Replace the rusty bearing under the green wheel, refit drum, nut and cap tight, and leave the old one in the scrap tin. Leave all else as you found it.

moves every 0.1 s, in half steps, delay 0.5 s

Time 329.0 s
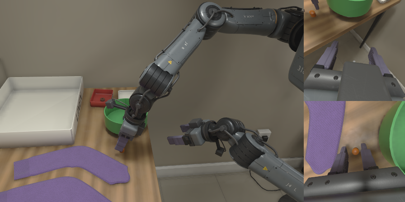C534 R482656409466594504513500599032e550556455 L532650420435557551562500579075e632642337

R500498500500500500468
hold
R500500500
hold
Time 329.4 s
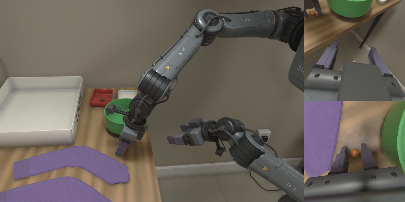C534 R482661409466594504513500599032e550562456 L532650420435557551562500579075e632642337

hold
hold
hold
hold
R500480500
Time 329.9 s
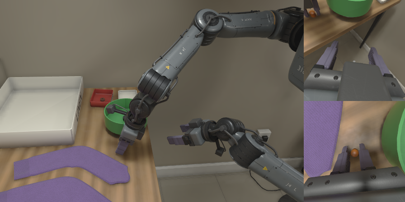C534 R482660409466594504513500599018e550562456 L532650420435557551562500579075e633642337

R500458503
R500436510
R500422523501496498500
R499420540501494498500
R501430557500492500500
R503446571500488500500
